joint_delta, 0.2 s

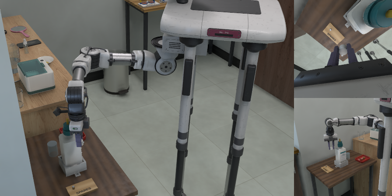R joints -17 98 -88 88 -82 92 -85, 515 494 214, 1 0 -100, 17 -99 0, 23. Torso joints 604. Base. Camera 26 1685 1204, 15 -84 -53, -98 -18 1

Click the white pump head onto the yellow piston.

R536534542492531548318477 B500500500
